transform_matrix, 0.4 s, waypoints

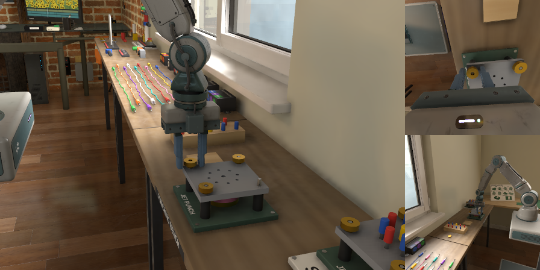R 509 -137 80, 0 0 -100, 100 2 0, 35. Base. Camera 327 -883 428, 25 90 -35, 96 -26 2
matrix: -0.015 1.000 0.005 0.509 1.000 0.015 -0.002 -0.137 -0.002 0.005 -1.000 0.080; gripper: 0.035
base: 0.000 0.000 0.000

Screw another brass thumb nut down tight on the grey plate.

matrix: 0.136 0.991 0.004 0.509 0.991 -0.136 -0.003 -0.135 -0.003 0.004 -1.000 0.080; gripper: 0.000
